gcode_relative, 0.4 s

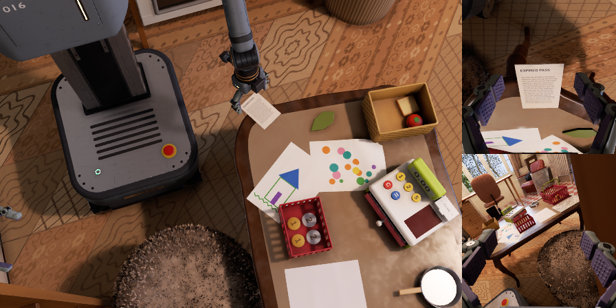R 403 -249 307, 50 87 -7, 78 -48 -40, 106. L 129 386 29, 13 7 -99, -47 88 0, 92. Camera 694 146 1523, -27 9 -96, 30 95 0

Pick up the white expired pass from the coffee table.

T1 G91 G1 X-0.1 Y-0.1 Z0.0
T2 G91 G1 X0.0 Y0.1 Z-20.4
